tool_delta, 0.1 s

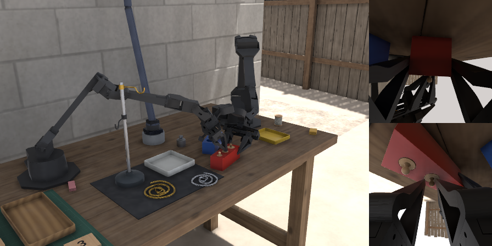R 138 508 1183, 55 83 8, -21 5 98, 18. L 172 539 1233, -48 57 -67, 81 0 -58, 52. Camera 570, -1 32 95, 100 3 0

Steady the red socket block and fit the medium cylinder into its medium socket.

R501500500500501500504 L500500500500500500496
